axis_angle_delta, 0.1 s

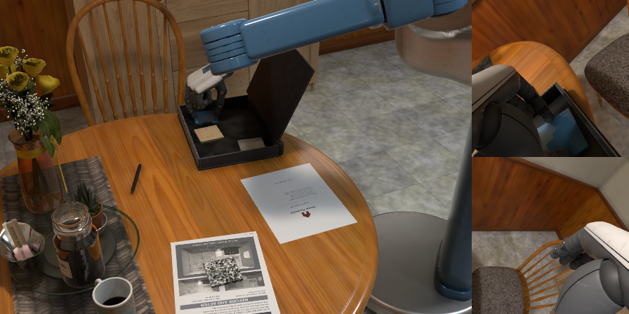R 861 -10 500, 0 0 -100, 100 0 0, 136, tips 21 -15 175, 30 148 177, 6 149 178, -18 150 173, -40 147 146. L 731 107 34, 0 0 -100, -87 -50 0, 29, tips 21 -32 176, 21 -103 178, 9 -62 90, -14 -59 81, -31 -58 73. Camera -16 1580 1022, 33 -75 -58, -92 -39 -2

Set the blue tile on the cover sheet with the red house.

right position: 0.0 0.0 0.0; rotation: 0.38 -0.92 -0.01 0.1
left position: 0.0 -0.1 1.4; gripper: 1.5; thumb: 0.2 -2.5 -0.6; index: 0.3 2.5 -0.7; middle: 0.0 -0.2 -0.2; ring: 0.0 -0.1 0.0; little: 0.0 -0.1 -0.1
